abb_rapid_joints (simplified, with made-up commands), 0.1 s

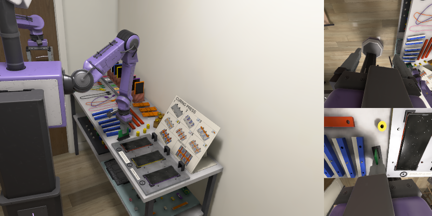R joints 150 47 -44 129 67 8 -64, 219 -470 40, 0 0 -100, -92 -39 0, 4. L joints 142 -13 37 68 12 -90 67, 515 -46 374, 0 0 -100, 0 -100 0, 94. Torso joints 831. Base. Camera -1060 -197 923, 82 -32 -48, -32 -94 9
T_ROB_R: MoveAbsJ [150.2,46.8,-44.2,128.8,67.0,7.7,-64.2], v10, fine, tool0;
T_ROB_R: g_MoveTo 3.7;
T_ROB_L: MoveAbsJ [142.1,-12.6,37.5,67.6,12.3,-89.7,67.2], v10, fine, tool0;
T_ROB_L: g_MoveTo 94.0;
Set_torso [830.6];
Set_base [0.0,0.0,0.0];

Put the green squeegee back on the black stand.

T_ROB_R: MoveAbsJ [150.5,47.1,-44.3,128.9,66.5,8.2,-64.1], v20, fine, tool0;
T_ROB_R: g_MoveTo 21.7;
Set_base [0.1,0.0,0.0];
